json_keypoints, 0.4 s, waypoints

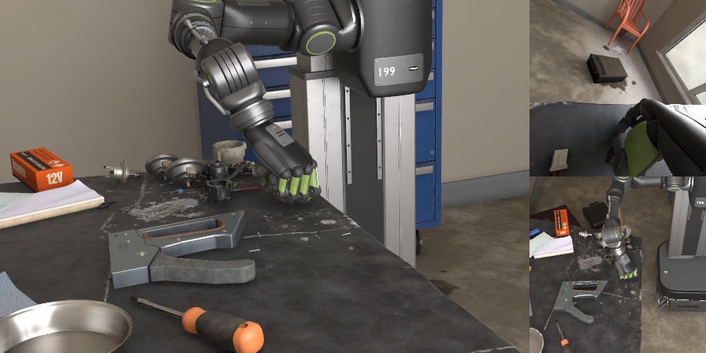R 473 -360 1, -12 -11 -99, 73 67 -16, 4, tips 19 36 97, 21 62 97, 7 50 68, -12 46 61, -26 44 56. Camera 1653 -757 429, -91 28 -30, 31 95 -5
{"arm": {"points": [487.6, -346.7, 119.1, 464.5, -367.8, 2.6, 482.0, -351.6, -1.3], "thumb": [18.6, 35.5, 96.9], "index": [21.5, 61.9, 96.6], "middle": [6.8, 49.9, 67.5], "ring": [-12.0, 46.3, 60.7], "little": [-26.0, 44.4, 55.7]}}

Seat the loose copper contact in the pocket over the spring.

{"arm": {"points": [487.5, -346.2, 122.2, 465.0, -366.9, 5.6, 481.6, -351.5, 1.9], "thumb": [18.8, 36.8, 96.3], "index": [21.4, 62.1, 96.4], "middle": [6.7, 49.8, 68.3], "ring": [-12.0, 46.2, 61.9], "little": [-26.0, 44.5, 55.7]}}
